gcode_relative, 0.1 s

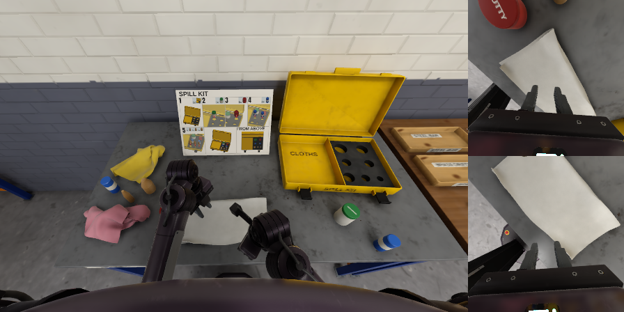R 275 -45 81, 12 17 -98, 82 -57 0, 32. L 375 104 81, -12 -17 -98, 83 -56 0, 32. Base. Head 0 52. Camera 128 0 696, 62 0 -78, 0 -100 0

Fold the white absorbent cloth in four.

T1 G91 G1 X1.4 Y4.8 Z-1.1 A0.1 B-0.1 C-3.7 S39.1
T2 G91 G1 X8.5 Y-4.0 Z-1.0 A0.2 B0.1 C-3.5 S39.1
